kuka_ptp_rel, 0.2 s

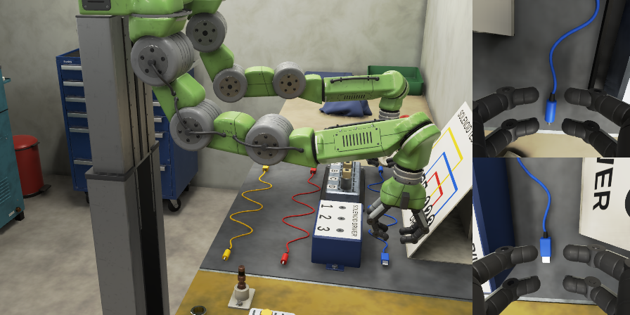R joints 5 26 44 33 56 -140 51, 611 -233 62, -9 5 -100, 100 -2 -9, 24, tips 18 -20 131, 18 20 130, -18 20 130, -18 -20 130. L joints 9 23 57 13 40 -118 34, 614 276 30, -4 -2 -100, -100 -5 4, 24, tips 18 20 131, 18 -20 130, -18 -20 130, -18 19 130. Torso joints 745. Base. Camera 484 -1344 682, -19 91 -37, 98 20 -1

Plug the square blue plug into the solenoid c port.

R: PTP_REL {A1 -2.10, A2 4.42, A3 -5.58, A4 -2.68, A5 -3.40, A6 2.36, A7 -0.80}
R: GRIP(24.1)
L: PTP_REL {A1 -0.77, A2 1.04, A3 -1.78, A4 -0.32, A5 -1.22, A6 0.64, A7 -0.09}
L: GRIP(23.7)
